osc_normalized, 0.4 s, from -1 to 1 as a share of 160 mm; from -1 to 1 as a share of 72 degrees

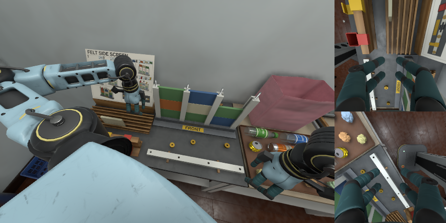R 346 -124 238, 0 0 -100, -100 0 0, 42, tips 18 -29 131, 19 29 131, -19 29 131, -19 -29 131. L 290 390 211, 0 -1 -100, 87 50 0, 22, tips 19 20 131, 19 -19 131, -19 -19 131, -19 19 131. Base. Head 41 52. Camera 109 50 660, 46 40 -79, 65 -76 0

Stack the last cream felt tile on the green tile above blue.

[0.000, 0.000, 0.000, 0.000, 0.000, 0.000, 0.24, 0.000, 0.000, 0.000, 0.000, 0.000, 0.000, 0.000, 0.000, 0.000, 0.000, 0.000, 0.000, -0.275, 0.481, -0.223, 0.000, 0.000, 0.000, 0.60, 0.000, 0.000, 0.000, 0.000, 0.000, 0.000, 0.000, 0.000, 0.000, 0.000, 0.000, 0.000, 0.000, 0.000, 0.000, 0.000, 0.000]
